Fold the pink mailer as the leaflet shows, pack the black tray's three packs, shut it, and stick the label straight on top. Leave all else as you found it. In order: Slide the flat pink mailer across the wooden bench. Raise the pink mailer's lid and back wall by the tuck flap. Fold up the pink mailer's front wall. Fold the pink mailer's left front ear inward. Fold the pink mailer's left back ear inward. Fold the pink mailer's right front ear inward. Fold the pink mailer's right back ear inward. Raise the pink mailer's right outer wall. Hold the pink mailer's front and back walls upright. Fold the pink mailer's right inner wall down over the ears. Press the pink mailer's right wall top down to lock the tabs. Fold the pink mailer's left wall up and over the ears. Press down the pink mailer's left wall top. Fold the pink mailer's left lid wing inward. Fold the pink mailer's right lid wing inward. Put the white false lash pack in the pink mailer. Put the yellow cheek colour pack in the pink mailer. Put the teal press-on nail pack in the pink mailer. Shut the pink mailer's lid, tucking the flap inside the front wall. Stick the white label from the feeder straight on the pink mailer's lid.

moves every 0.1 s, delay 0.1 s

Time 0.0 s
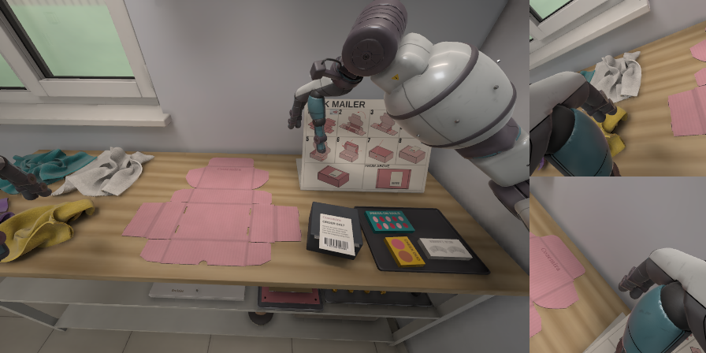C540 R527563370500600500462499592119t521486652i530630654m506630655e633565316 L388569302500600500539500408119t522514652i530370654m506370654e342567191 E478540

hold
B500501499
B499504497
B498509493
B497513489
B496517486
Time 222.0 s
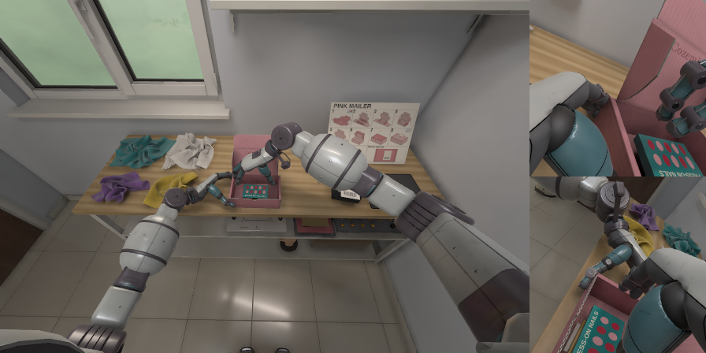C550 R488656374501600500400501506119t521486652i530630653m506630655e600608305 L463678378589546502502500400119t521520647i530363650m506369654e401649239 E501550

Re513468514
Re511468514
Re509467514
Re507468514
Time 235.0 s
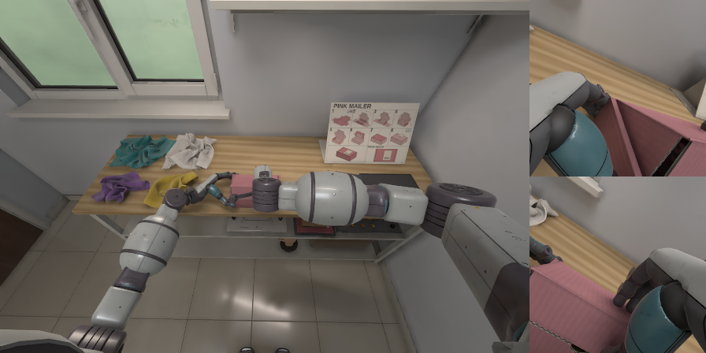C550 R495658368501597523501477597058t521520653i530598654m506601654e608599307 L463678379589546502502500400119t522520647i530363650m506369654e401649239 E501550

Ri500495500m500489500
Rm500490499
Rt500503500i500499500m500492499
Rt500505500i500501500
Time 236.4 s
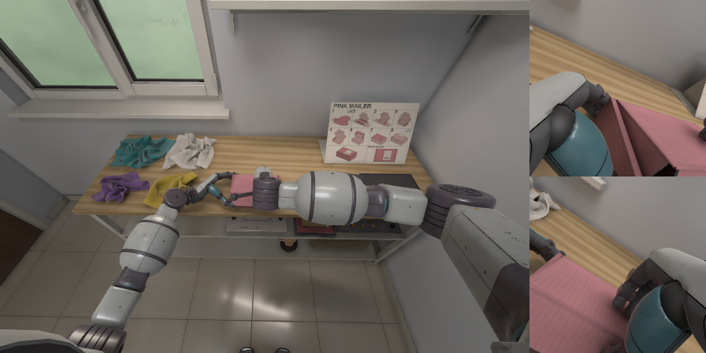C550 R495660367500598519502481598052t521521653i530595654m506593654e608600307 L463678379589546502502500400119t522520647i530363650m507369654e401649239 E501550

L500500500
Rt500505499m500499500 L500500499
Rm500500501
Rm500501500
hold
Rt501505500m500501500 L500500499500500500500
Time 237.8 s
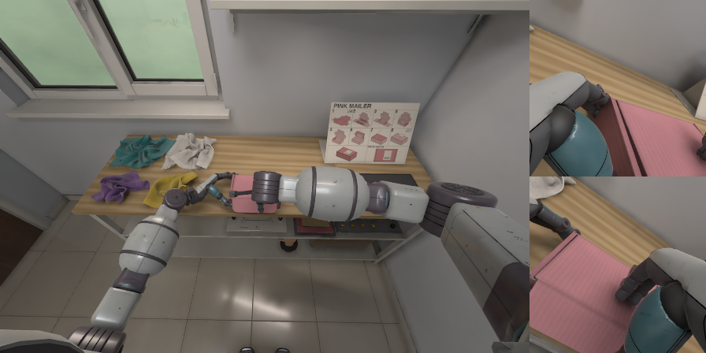C550 R495663358500600498502502600086t521508653i530612654m506618653e608599307 L463678378589546502502500400119t521520647i530363650m506369654e401649238 E501550

R500508492495500500500t500499500m500495501
R500508495m500490501
Ri500496500m500488501
Rt500501500i500496501m500496502
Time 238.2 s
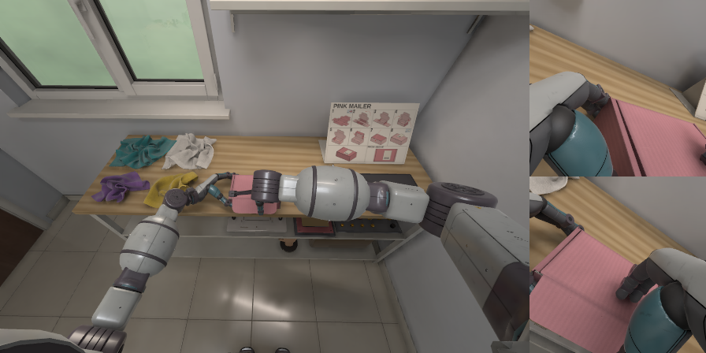C550 R495663356500600495502505600091t521506653i530613654m506621653e608599307 L463678378589546502502500400119t521520647i530363650m506369654e401649238 E501550

R501500495501500502500t500505500i500494500m500494501
R501489491509500505500t500508500i500491500m500492501
R501481491515500506500t500510500i500490500m500489500
R501479492518500505500t500511500i500490500m500489500e513503488
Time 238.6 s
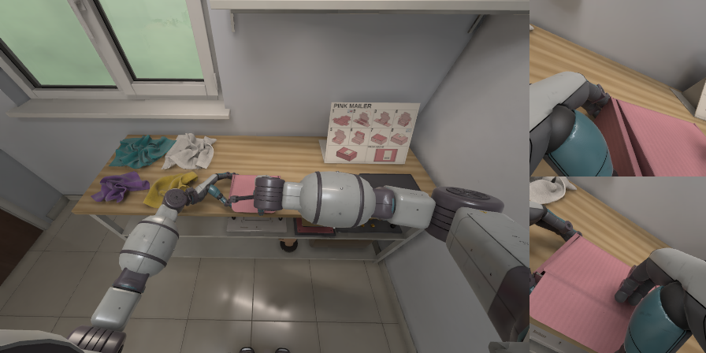C550 R495660354495600505502496600078t521512653i530606654m506614654e610600304 L463678378589546502502500400119t522520647i530363650m507369654e401649238 E501550

R501484493519500503500t500510500i500490500m500489500e509504490
R499487494520500501500t500509500i500489500m500489500e504508491
R499489495520500500500t500508500i500501500m500489500e501510492
R499489496521500500500t500500499i500498500m500499500e499509493
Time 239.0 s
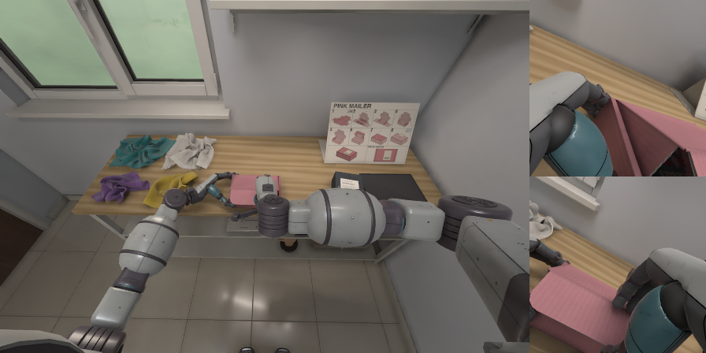C550 R495653352492595531502469595052t521524653i530593654m506601654e614602300 L463678378589546501502500400119t521520647i530363650m506369654e401649238 E501550

R500488498521500500500t500504499i500495499m500499500
R500486499521500499500t500504499i500491499m500499500
R500484500521500499500t500506500e497507497
R499481499521500499500t501506500i500495500m500497500e497505499
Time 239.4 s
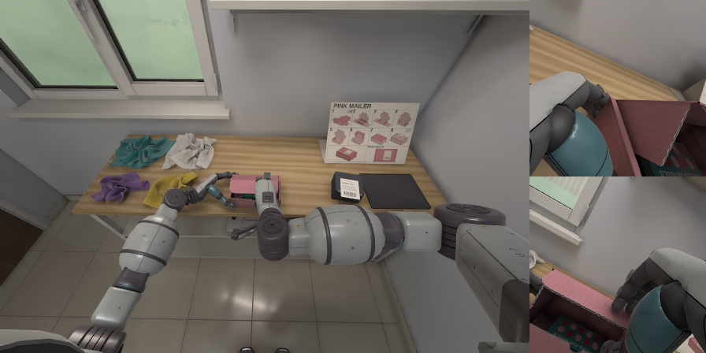C550 R495647352493582557502443582044t521528652i530588654m506597654e614606297 L463678378589546502502500400119t521520647i530363650m506369654e401649238 E501550

R499475497521500500500t500496501i500503501m500500501e497503500
R499470494521500500500t500497501i500501501m500497500e497502501
R500476494515500500500t499498501m500495500e498501501 L500501500
Re498500500
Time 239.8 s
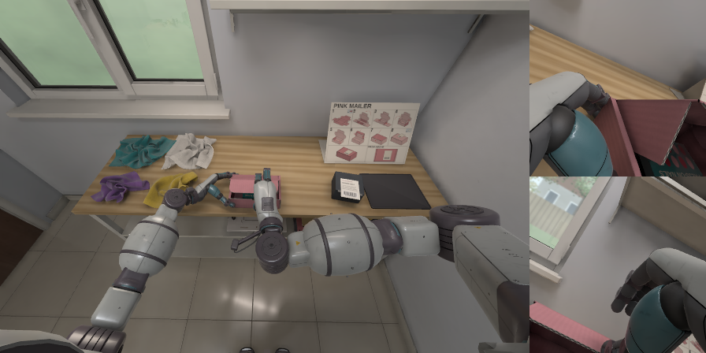C550 R495636351493562578502422562043t522528653i530588655m506595655e613607297 L463678378589546502502500400119t521520647i530363650m506369654e401649238 E501550

Rt500501500m500495500
R499499501501500500500t500502500i500499500m500499500
Rt500499500i501500500m500497500
R500500500t500499500m500497500
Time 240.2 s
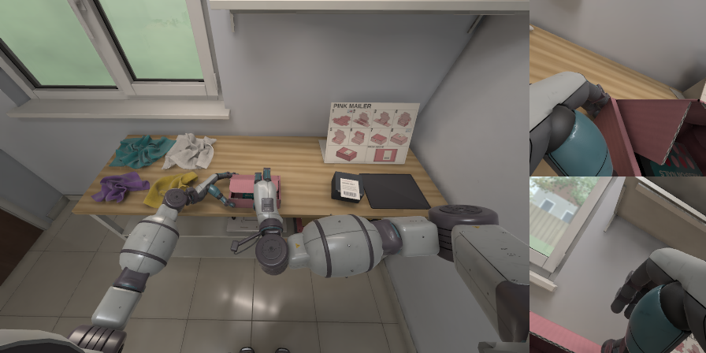C550 R495634352493560580502420560038t521529653i530587655m506590654e613607297 L463678378589546502502500400119t521520647i530363650m506369654e401649238 E501550

R500516495t500499500
R500536490m500499500e494516490
R500537499500501500500i499500500e494513494
R500520518e496502502
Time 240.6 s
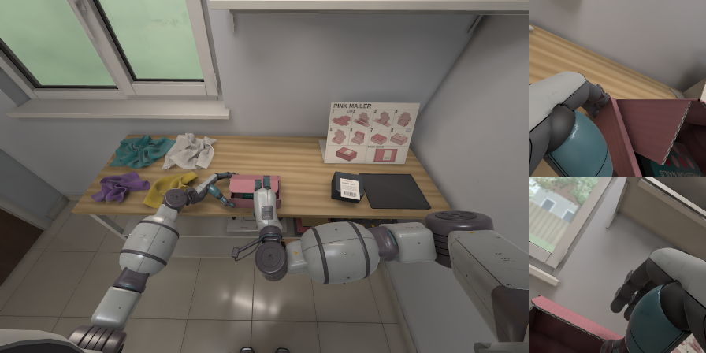C550 R495644349493560580502420560038t521528653i530587655m506587654e612610295 L463678378589546502502500400119t521520647i530363650m506369654e401649238 E501550

R501504531e499492507
R501497533e501489509
R502489528e502488510
R502483524e503487509
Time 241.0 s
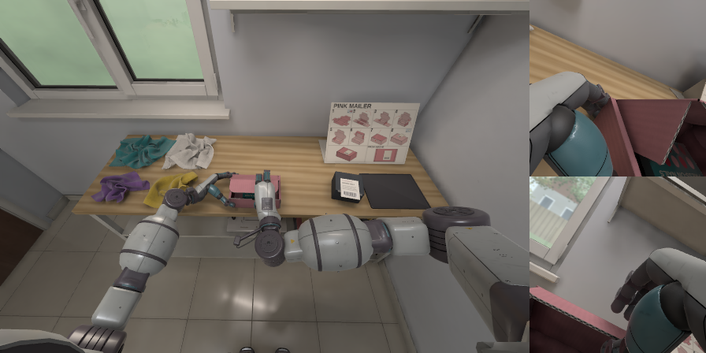C550 R495645361494559580502420560038t521528653i529587655m506587654e610609297 L463678378589546502502500400119t521520647i530363650m506369654e401649238 E501550

R501479521e503487509
R501479522e503486509
R500486515
R500492507
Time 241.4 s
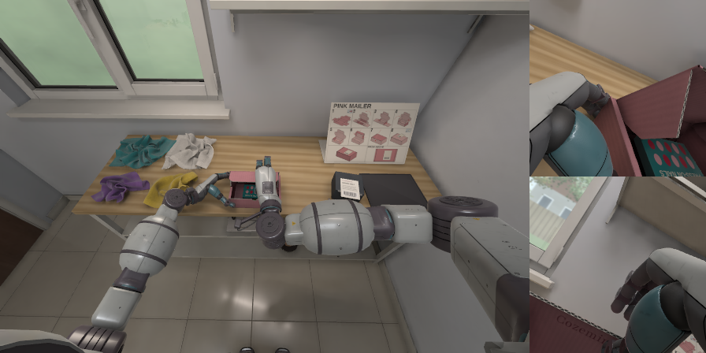C550 R496637371494560580502420560038t521528653i529587655m506587654e611604301 L463678378589546502502500400119t521520647i530363650m506369654e401649238 E501550

hold
hold
R501500500t500501500i500499500m500499500
Rt500505500i500496500m500496500
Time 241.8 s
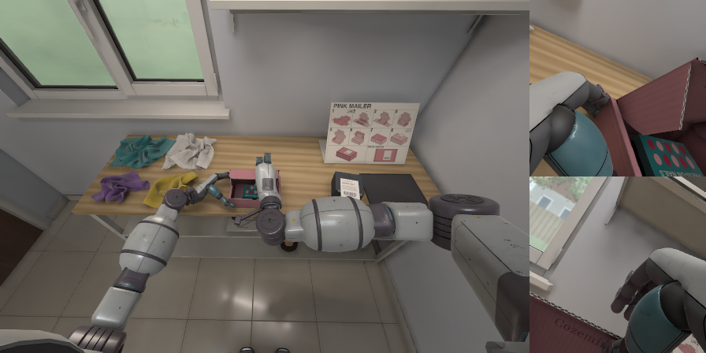C550 R495636371493560580502420560038t521528653i529587655m506587654e611603302 L463678378589546502502500400119t521520647i530363650m506369654e401649238 E501550

R500500500500499500500t500506500i500495500m500495500
R500500500t500505500i500495500m500495500
Rt500499500i500495500m500495500
Rt500498500i500495500m500495500 L500500500
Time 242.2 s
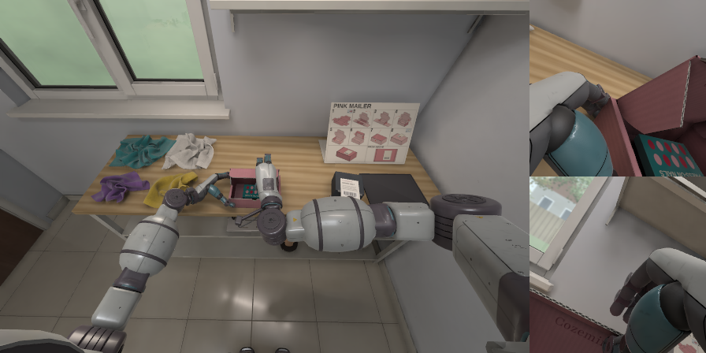C550 R496636371493559580502420560028t521534654i529582655m506582654e612602302 L463678378589546502502500400119t521520647i530363650m506369654e401649238 E501550

Ri500495500m500495500
R501500501i500495500m500495500
Ri500495500m500495500
Ri500495500m500495500
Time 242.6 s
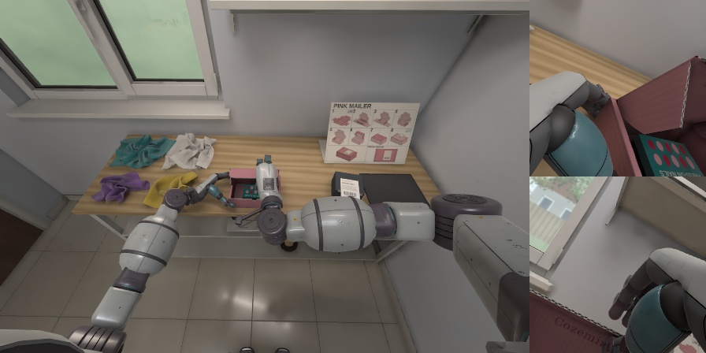C550 R496636372493559580502420560024t521531654i529576655m506575655e612602302 L463678378589546502502500400119t521520647i530363650m506369654e401649238 E501550

R500501500500499500500i500495500m500495500
R500500502i500494500m500495500
R501496515i500494500m500495500
R501492529i500494500m500495500e498490510 Lt497492502i500515505
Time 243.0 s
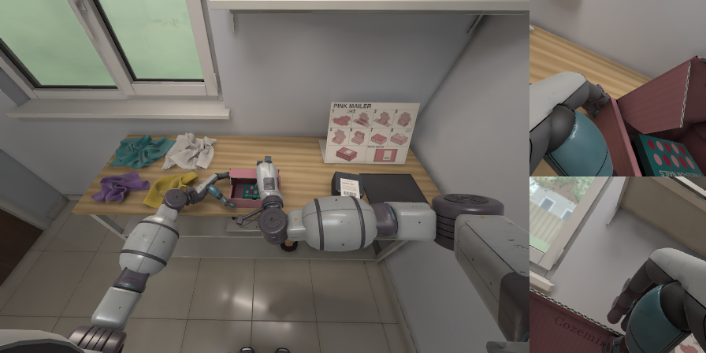C550 R496636372492559580501420560017t521531654i529569655m506569655e613602302 L463678378589546502502500400119t521520647i530363650m506369654e401649238 E501550

R501492537t500507499i500498499m500500499e496487512
R501496539t501515497i500494497m500498498e495489511
R501501538t502524493i500489494m500496497e494492509
R501506537t503526491i500487493m501493496e492495509
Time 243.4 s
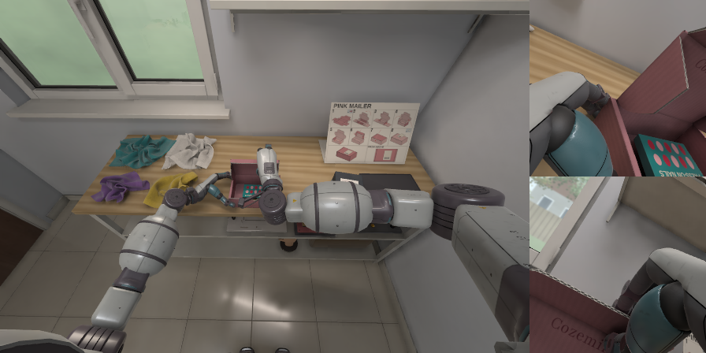C550 R496633388492559580501420560004t522540652i529562653m506566653e611598306 L463678378589546502502500400119t521520648i530363650m506369654e401649238 E501550

R501510536t502519493e491498508
R501516535t502518494i499485494m500494498e489501507
R501523532i498483493e487504505
R501529530t501514496i498480492m500490496e486507504
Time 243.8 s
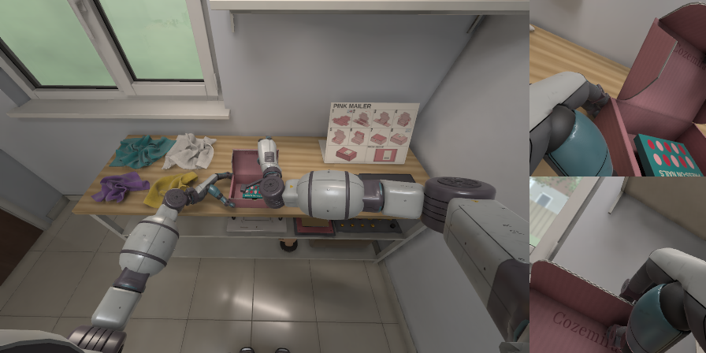C550 R496636403492559580502420559000t522548650i530566654m506567654e607596310 L463678378589546502502500400119t521520648i530363650m506369654e401649239 E501550

R501535526t502512496i500478490m501488494e485510503
R502536521t503513495i503480491m502489494e485512502
R500526511
R499514501
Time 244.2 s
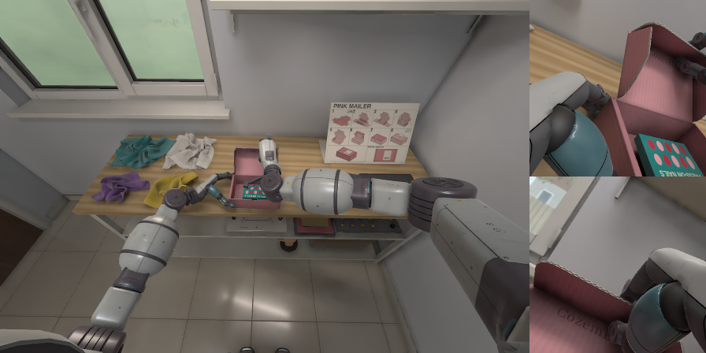C550 R497647415492559580502420560000t523554648i530571656m505572657e601599311 L463678378589546501502500400119t521520648i530363650m507369654e401649238 E501550

hold
Lt499492501
hold
hold
hold
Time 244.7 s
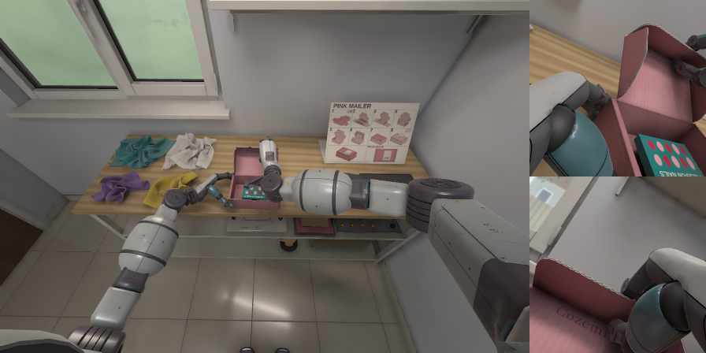C550 R497648415492559580502420559000t524554648i532571656m506571657e600599311 L462678378589546501501500400119t521521647i530364650m507370654e400649238 E501550

hold
R497509500501500499500
R498513505503500499500
R498515508503499499500
R498513507503499499500
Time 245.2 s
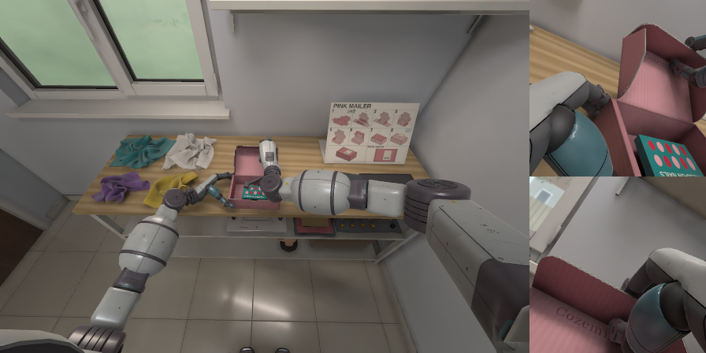C550 R497650417493558581502418558000t524555647i532571656m506571656e599601311 L462678378589546501502500400119t521521647i530364650m507370654e400649238 E501550

R498509504
hold
hold
R499503499
